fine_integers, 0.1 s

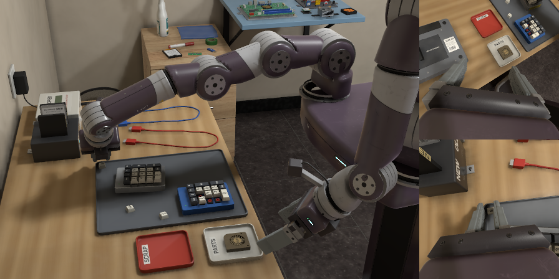R 638 -303 43, -2 -60 -80, -100 5 -1, 22. L 367 219 138, 49 -47 -73, -72 -70 -3, 94. Base. Camera 716 924 791, -25 -82 -51, -95 30 0
63843,-30349,4277,17958,-19021,6099,2200,36705,21920,13755,24870,-10690,9977,9400,0,0,0

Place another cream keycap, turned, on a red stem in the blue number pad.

63804,-30569,3253,17970,-19023,6101,2200,36707,21898,13756,24875,-10692,9968,9400,-2,-4,-2
